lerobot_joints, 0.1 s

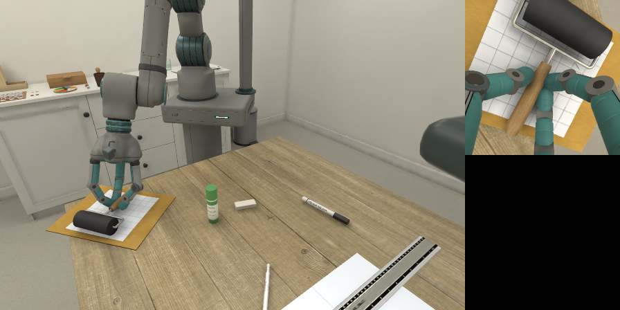R joints -4 9 34 105 -20 11 119, 588 -44 24, 38 -4 -92, -10 -99 0, 10, tips 0 -22 178, 8 7 174, -7 8 172. Camera 1063 375 449, -86 -19 -47, -21 98 -2
{"j1.pos": -3.9, "j2.pos": 9.1, "j3.pos": 33.7, "j4.pos": 105.1, "j5.pos": -20.1, "j6.pos": 10.7, "j7.pos": 119.0, "grip.pos": 5, "thumb_x.pos": 0.0, "thumb_y.pos": -22.2, "thumb_z.pos": 177.9, "index_x.pos": 8.2, "index_y.pos": 7.1, "index_z.pos": 174.2, "middle_x.pos": -7.5, "middle_y.pos": 7.9, "middle_z.pos": 172.4}

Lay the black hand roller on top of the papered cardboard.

{"j1.pos": -3.9, "j2.pos": 9.2, "j3.pos": 33.7, "j4.pos": 105.0, "j5.pos": -20.2, "j6.pos": 10.9, "j7.pos": 119.0, "grip.pos": 0, "thumb_x.pos": -2.0, "thumb_y.pos": 5.8, "thumb_z.pos": 159.9, "index_x.pos": 5.2, "index_y.pos": -3.9, "index_z.pos": 170.2, "middle_x.pos": 4.5, "middle_y.pos": -7.1, "middle_z.pos": 159.4}
